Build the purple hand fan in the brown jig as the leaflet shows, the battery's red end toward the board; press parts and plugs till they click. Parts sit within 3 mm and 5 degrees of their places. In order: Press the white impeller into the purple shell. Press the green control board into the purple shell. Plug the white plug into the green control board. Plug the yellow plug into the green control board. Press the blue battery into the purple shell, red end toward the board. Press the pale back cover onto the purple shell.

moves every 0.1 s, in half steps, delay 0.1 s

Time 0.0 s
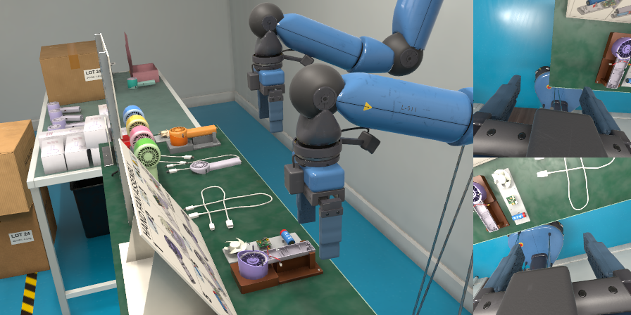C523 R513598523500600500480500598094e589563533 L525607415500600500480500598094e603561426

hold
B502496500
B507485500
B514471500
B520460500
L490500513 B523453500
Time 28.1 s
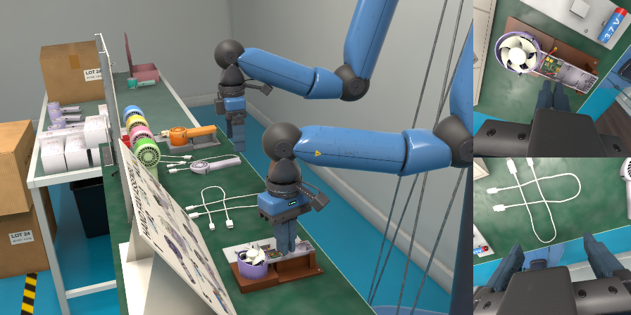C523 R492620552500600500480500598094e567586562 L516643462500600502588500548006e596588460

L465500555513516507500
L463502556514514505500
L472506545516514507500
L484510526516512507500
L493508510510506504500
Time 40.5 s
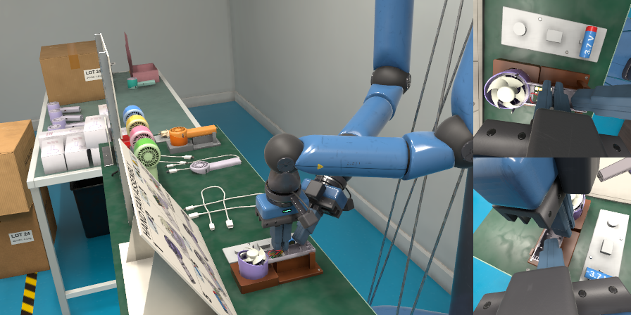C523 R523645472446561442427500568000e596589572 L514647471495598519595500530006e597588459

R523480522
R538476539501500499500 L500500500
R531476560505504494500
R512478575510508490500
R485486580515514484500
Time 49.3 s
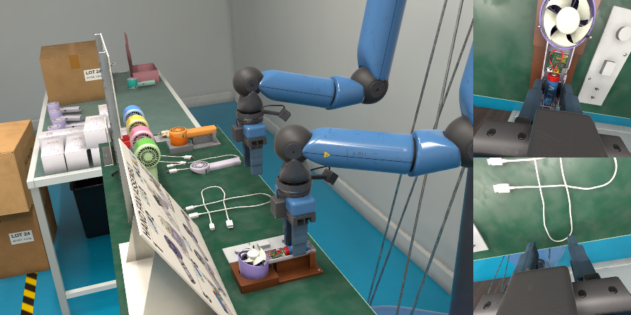C523 R502635543500600500471500596047e579588562 L521647469500600500469500595031e601589460

hold
hold
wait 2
L500488500
L503480500500500500486
L503486500
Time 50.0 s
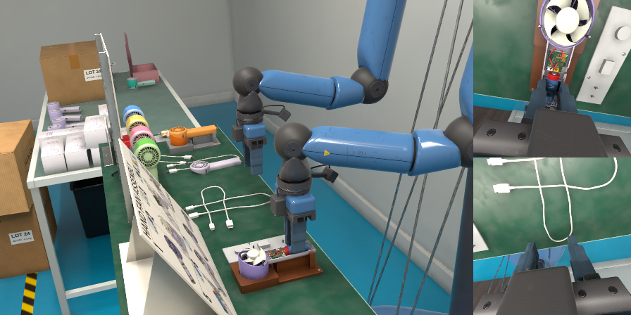C523 R502635543500600500471500596047e579588562 L521646469499600500469500595021e601589460

L500496500
hold
hold
L500504500
L500508500
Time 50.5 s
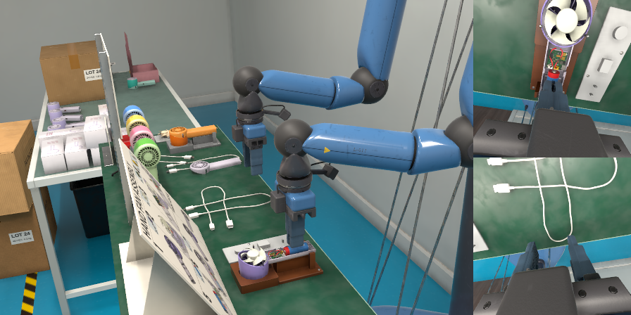C523 R502635543500600500471500596047e579588562 L522645469500600500469500595004e601589460

L500510500
L500510500
R499500499
L501510499
hold
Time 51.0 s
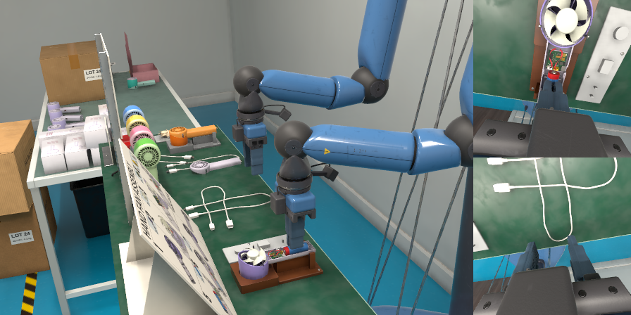C523 R502635543500600500471500596047e579588562 L521646469499600500469500595004e601589460

hold
R487502526500498500500 L501502499
R473502555500496500500 L501490499
R465504575 L503466497
R461506585500496500500 L504446490
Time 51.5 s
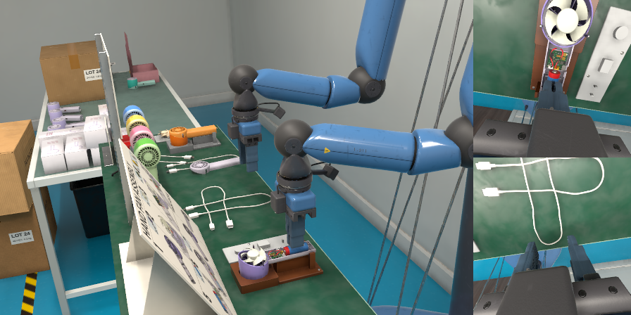C523 R498636550500600500469500595047e577588562 L522644469500600500469500595004e601589460

R459506590 L516450460
R459504590501496501500 L526464428
R460504589 L531476414
R457504589501498501500 L534484408
R457506589501496501500 L534486408499500499500
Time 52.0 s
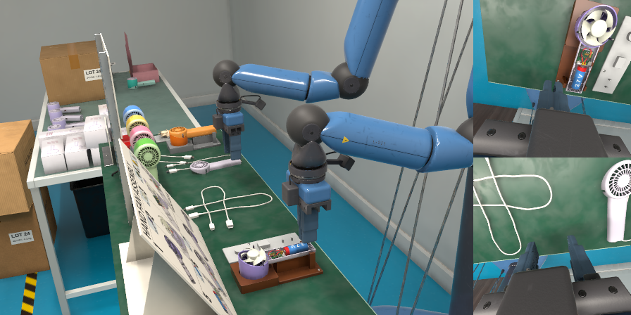C523 R487637575500600499466501594047e567586567 L527633453499600501469499595004e605589459

R459506590 L534486411
R459506590501496499500 L533486413
R459508588 L532488417
R467524573501496501500 L526490431
R476540554 L520492447
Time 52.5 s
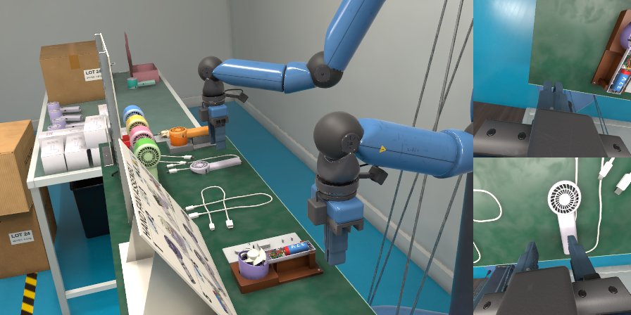C523 R476640600501600499463501593047e553580576 L536629430500600501469499595004e609589458

R487544529501498501500 L510496471
R496538507501496501500 L504498490
R500522500
hold
L500500500
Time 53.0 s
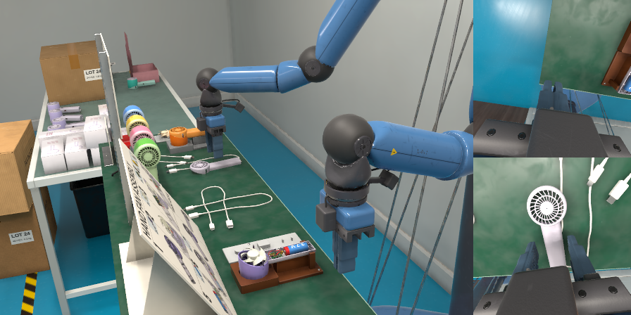C523 R473649605500600500460500592047e548577580 L538628424500600500469500595004e608589457

hold
R501502499
R499518499500502500500
R497534500
R499538501500502500500
R500534500500502500500
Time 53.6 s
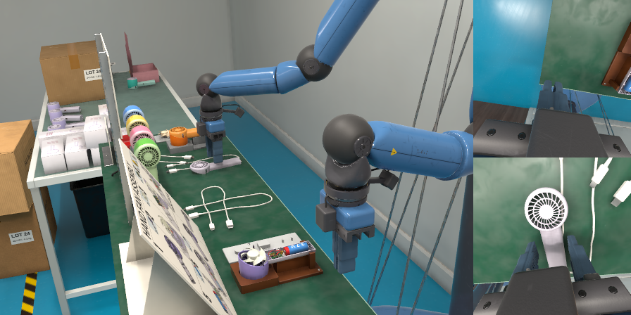C523 R473654605500600500461500592047e547576580 L538629424500600500469500595004e608589457

R500522500
R500512500
hold
hold
R501500499500500500481
hold
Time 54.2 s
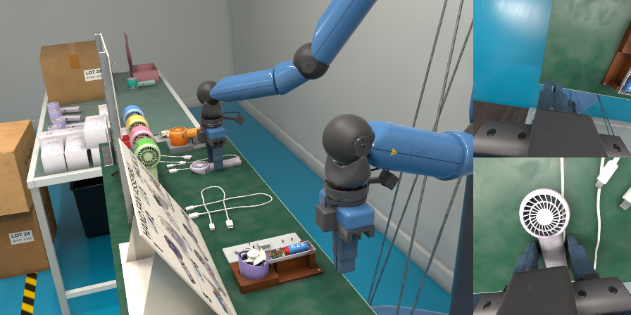C523 R473659605500600500462500592047e545575581 L538629424500600500469500595004e608589457

hold
hold
hold
hold
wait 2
R501476501500500500490
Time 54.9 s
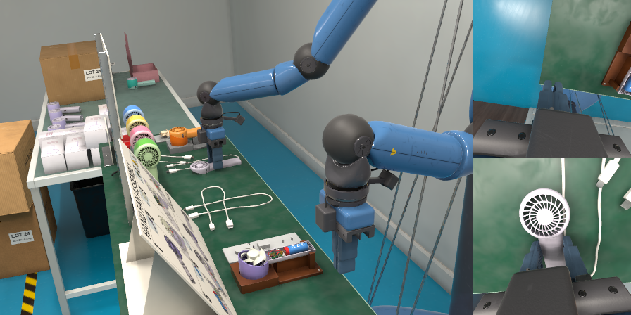C523 R473659605500600500462500592034e545575581 L538629424500600500469500595004e608589457

R501448501
R500422500
R503410494500502500500
R509424467
R518450437
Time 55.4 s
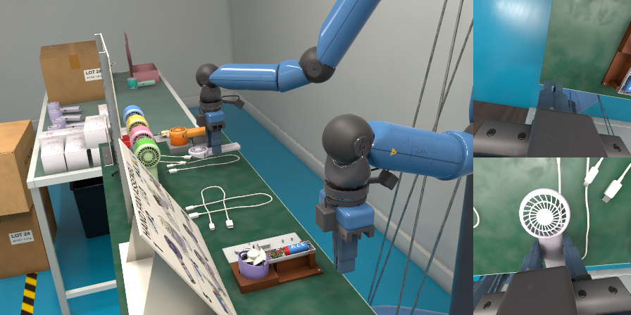C523 R473643605499600500462500593034e549578579 L538629424500600500469500595004e608589457

R524476413500502497500
R528494400
R528502397
R528504400499502501500
R528504400
